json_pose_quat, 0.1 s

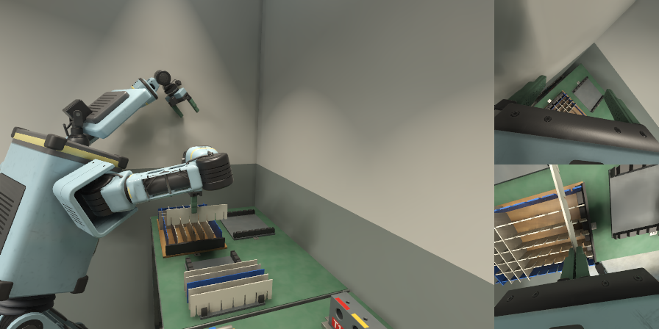R 414 -243 160, 0 0 -100, -53 -85 0, 1. L 666 66 539, 61 -18 -77, 2 -97 25, 110. Base. Camera -339 -1067 580, 79 59 -20, 60 -80 3
{"right": {"position": [0.414, -0.243, 0.160], "rotation": [0.001, 0.961, -0.278, -0.001], "gripper": 0.001}, "left": {"position": [0.666, 0.066, 0.539], "rotation": [0.115, 0.940, 0.052, 0.318], "gripper": 0.110}, "base": [0.000, 0.000, 0.000]}

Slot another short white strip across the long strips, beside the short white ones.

{"right": {"position": [0.438, -0.196, 0.160], "rotation": [-0.001, 0.961, -0.278, 0.001], "gripper": 0.000}, "left": {"position": [0.665, 0.066, 0.540], "rotation": [0.116, 0.940, 0.052, 0.318]}}
